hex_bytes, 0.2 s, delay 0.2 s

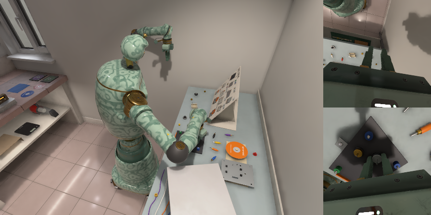R 164 832 687, 0 100 1, 67 0 -74, 23. L 19 547 1276, 1 100 1, 30 -1 95, 21. Base. Camera 857, -3 63 78, 100 5 0

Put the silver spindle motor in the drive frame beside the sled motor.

800800800800800800A83800800800800800800CE1800800800
